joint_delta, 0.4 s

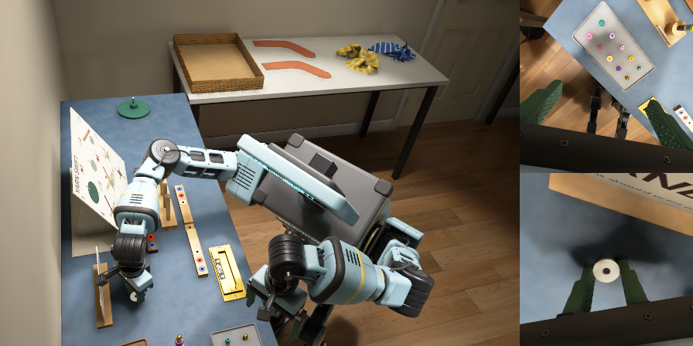R joints -27 143 60 81 113 -79 41, 616 -268 14, -1 0 -100, -7 -100 0, 33. L joints 164 19 -95 67 120 -110 51, 556 131 265, 0 0 -100, 0 -100 0, 110. Torso joints 227. Base. Camera 1061 353 1147, -64 -40 -65, -60 79 12

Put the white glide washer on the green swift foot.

R514501503496509484496468 L500501500501500500501500 B500500500
